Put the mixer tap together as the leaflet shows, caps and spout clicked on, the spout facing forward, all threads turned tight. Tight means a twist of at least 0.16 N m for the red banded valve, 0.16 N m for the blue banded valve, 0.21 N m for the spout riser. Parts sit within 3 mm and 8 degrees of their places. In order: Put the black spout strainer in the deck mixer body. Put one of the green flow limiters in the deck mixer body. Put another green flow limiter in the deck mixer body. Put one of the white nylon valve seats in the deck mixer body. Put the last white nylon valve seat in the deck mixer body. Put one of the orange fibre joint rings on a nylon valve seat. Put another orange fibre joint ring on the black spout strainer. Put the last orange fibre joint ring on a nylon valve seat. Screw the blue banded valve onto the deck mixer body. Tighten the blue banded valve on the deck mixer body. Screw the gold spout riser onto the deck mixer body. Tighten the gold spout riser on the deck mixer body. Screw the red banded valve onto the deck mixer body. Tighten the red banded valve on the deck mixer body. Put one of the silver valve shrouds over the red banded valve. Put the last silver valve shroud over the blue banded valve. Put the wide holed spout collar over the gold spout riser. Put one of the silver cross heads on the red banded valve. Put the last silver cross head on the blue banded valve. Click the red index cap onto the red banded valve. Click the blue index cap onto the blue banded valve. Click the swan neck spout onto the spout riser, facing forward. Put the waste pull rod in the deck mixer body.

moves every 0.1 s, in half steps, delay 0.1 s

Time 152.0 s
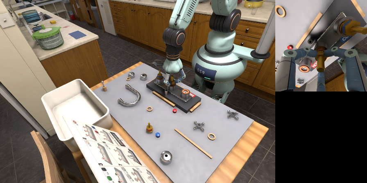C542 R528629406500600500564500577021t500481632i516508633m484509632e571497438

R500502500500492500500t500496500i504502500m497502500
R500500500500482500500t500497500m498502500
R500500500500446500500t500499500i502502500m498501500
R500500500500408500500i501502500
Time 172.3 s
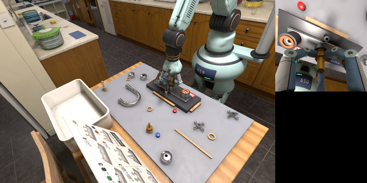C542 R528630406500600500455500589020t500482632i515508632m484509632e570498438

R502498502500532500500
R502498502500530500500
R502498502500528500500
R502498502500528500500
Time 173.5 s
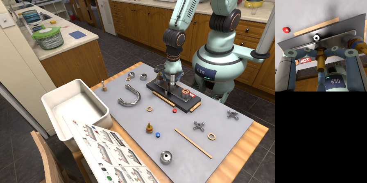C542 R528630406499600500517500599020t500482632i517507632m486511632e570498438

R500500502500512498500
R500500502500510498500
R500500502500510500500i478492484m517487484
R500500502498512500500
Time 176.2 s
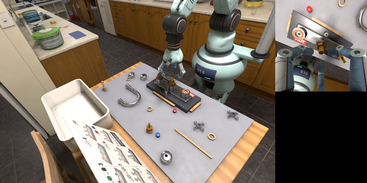C542 R528616406500600500440500580042t500470632i525514633m475514632e578492444

R479496460500476500500
R467502441502464500500
R459508429500456500500
R455514417500450500500
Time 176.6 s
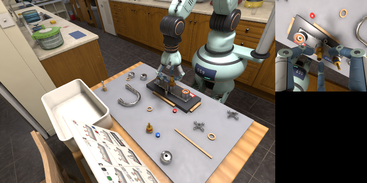C542 R523616397500600501424500565042t500470632i525514633m475514632e572497437

R452516411498444500500
R450518407498440502500
R450520407498440502500
R450520407498440500500
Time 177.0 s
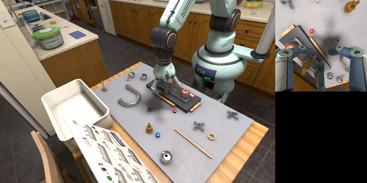C542 R512619377500600501404500527042t500470632i525514633m475514632e562509424

R448520409498442500500
R451522415498444502500
R455526421498448502500
R463528433498454502500
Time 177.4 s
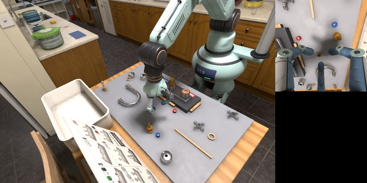C542 R500624358501600501401501484042t500470632i525514633m475514632e554526412

R471530445498462502500
R481530464500472502500
R488528480500482500500
R492516490498492500500
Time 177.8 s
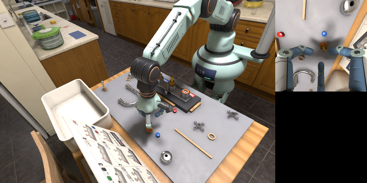C542 R495631348500600501409501458042t500470632i525514633m475514632e550540406

hold
hold
hold
R498520502500472502500
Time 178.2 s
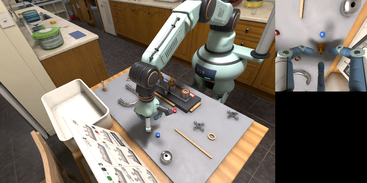C542 R494632347500600500410500457042t500470632i525514633m475514632e550540406

R498540502500446502500
R498550502500446500500
R498546500500458500500
R498540500500476500500
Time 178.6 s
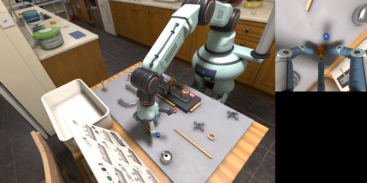C542 R493640347500600500429500429042t500470632i525514633m475514632e549545405

R500530500
R500516500
hold
R500500500
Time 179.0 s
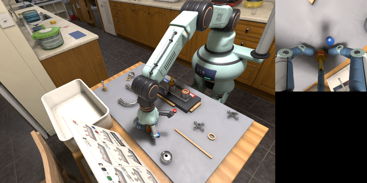C542 R493646347500600500434500425042t500470632i525514633m475514632e548547404

hold
Rt500506500i495498500m504498500
hold
Rt500505500i495498500m504498500
Rt500503500i496497500m504498500
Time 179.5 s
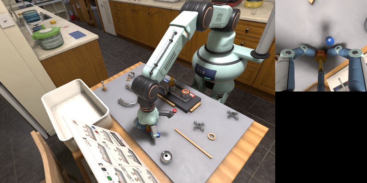C542 R493646347500600500434500425032t500476632i520512633m479512632e548547404

Rt500502500i496497500m504498500
Rt500503500i496497500m504498500
Rt500503500i495497500m504497500
Rt500504500i495498500m504497500
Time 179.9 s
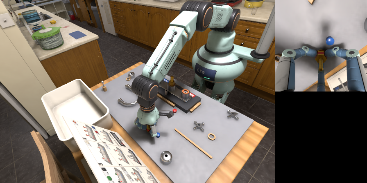C542 R493646347500600500434500425024t500479633i516509633m482510633e548547404

Rt500504500i500500499m499500500
Rt500501499i496498497m504498498
Rt500505495i489494492m511494492
Rt500510492i483490487m517490487
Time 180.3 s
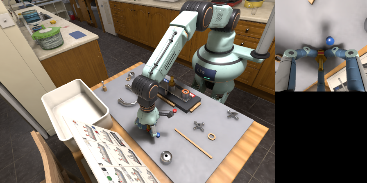C542 R493646347500600500434500425021t500481632i515508632m483509632e548547404

R500498500t500512492i483490487m518490487
R500486500m517491488
R504474504500498500500
R518470514500490500500
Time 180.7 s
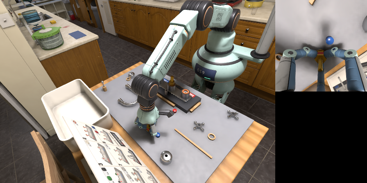C542 R494642348500600500436500424020t500481631i514508632m484509632e549545405

R532472529500482500500
R547470541500472500500
R557470551500464500500
R565470557500460500500
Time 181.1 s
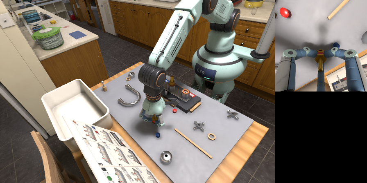C542 R505636357499600499455499411020t500481631i514508632m484509632e554529410

R569470561502458500500
R573470563502458500500
R573470561502458498500
R573470561502456498500
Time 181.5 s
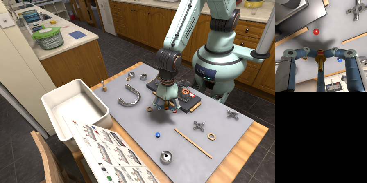C542 R521630371499600500486499401020t500481631i514508632m484509632e564512419

R569472561502458498500
R565476559502460498500
R561480553502464498500
R553484545502470500500
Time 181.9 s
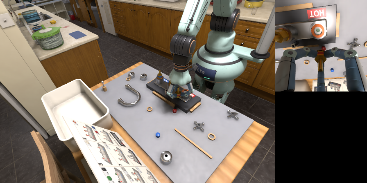C542 R534625382499600500513500401020t500481631i514508632m484509632e574500428

R545488539502474500500
R534494529502480498500
R524500522500488498500
R512502512500494498500
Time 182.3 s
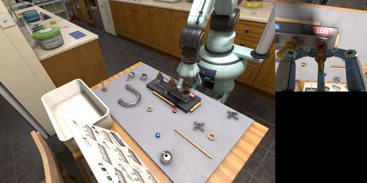C542 R542624389499600500528500404020t500481631i514508632m484509632e579496433

hold
hold
hold
hold
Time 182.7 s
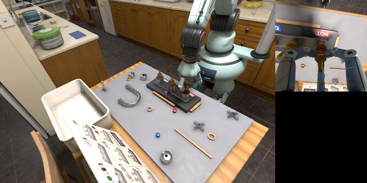C542 R543624389500600500529500404020t500481631i514508632m484509632e579495433

R500504498
R498508496
R498508498
R498508500
R500510500
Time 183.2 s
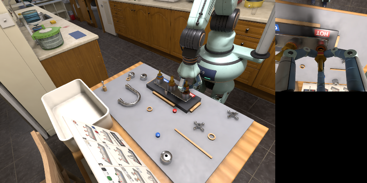C542 R542625389500600500529500404020t500481631i514508632m484509632e578496432

R500510500
R500508500
R500504500
R500504500
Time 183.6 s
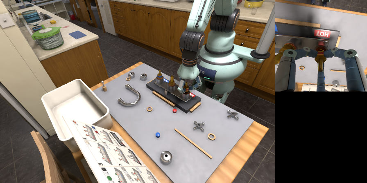C542 R542627389500600500529500404020t500481631i514508632m484509632e577497431

R500506500
R500506500
R500504500
R500502500
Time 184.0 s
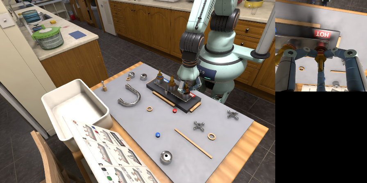C542 R543629389500600500529500404020t500481631i514508632m484509632e576498430

hold
Ri483491488m518492488
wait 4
R500500500500548500500
R500500500500596500500
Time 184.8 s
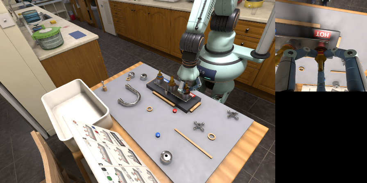C542 R542629389500600500514500401020t500481631i515508632m484509632e576498430

R500500500500610500500
R500502500500612500500
R500502500500614500500
R500502500500612500500
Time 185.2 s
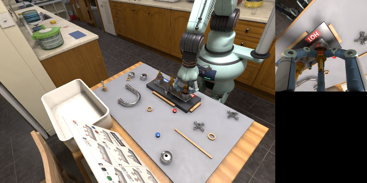C542 R542629388500600500435500424020t500482631i515508632m484509632e576498430

R500502500500614500500
R500502500500614500500
R500502500500614500500
R500502500498612500500
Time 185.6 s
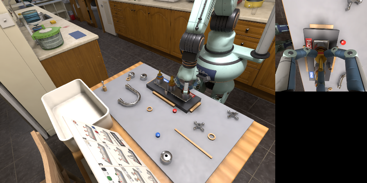C542 R542629388499600501400499501020t500482631i515508632m484509632e576498430

R500502502498612500500
R500502502500612500500
R500502500500614498500
R500502500500612500500
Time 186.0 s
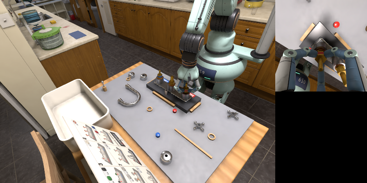C542 R542629389500600500435500576020t500482631i515508632m484509632e576498430

R502502500500614500500
R502502500498612500500
R502502500498612500500
R502502500500604500500
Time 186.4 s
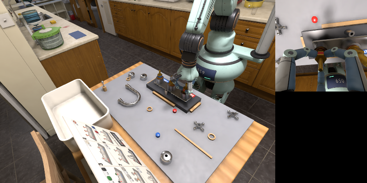C542 R542629389500600500526500596020t500482631i515508632m484509632e576498430

R502500500500564500500
R500500500500522500500
hold
hold
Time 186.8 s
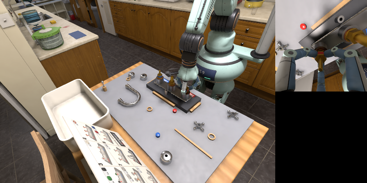C542 R542629389500600500544500590020t500482631i515508632m484509632e576498430

R500502498500498500500t500505497i491495494m510495494
R502502498500496500500t500499500i499500500m501500500
R502502500500494500500t500498500i502501500m498501500
R500502500500494500500t500496500i503502500m496502500
R500502500500492500500t500496500i503502500
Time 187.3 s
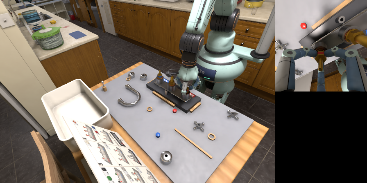C542 R542629389500600500541500591024t500479632i517509632m482510632e576498430

R500500500500482500500
R500500500500446500500t500499500i503502500
R500500498500408500500
R500500498500392500500t500500501
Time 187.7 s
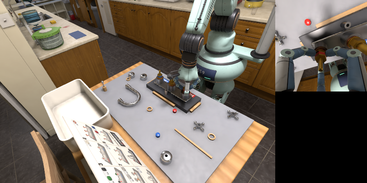C542 R542629389500600500491500600030t500476632i520511633m480511632e576498430

R500500500500388500500m499501500
R500500502500388500500
R500500500500388500500
R500500500500388500500
